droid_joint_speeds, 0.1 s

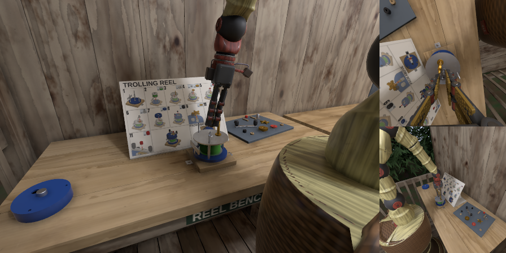R joints 2 1 25 125 19 27 -79, 433 30 155, 8 14 -99, -87 49 0, 15. Torso joints 269. Camera 9 408 361, 77 -52 -38, -56 -83 -1

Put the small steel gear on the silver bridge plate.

[0.00, 0.03, 0.05, -0.01, 0.05, -0.07, -0.06, 0.94, 0.000]
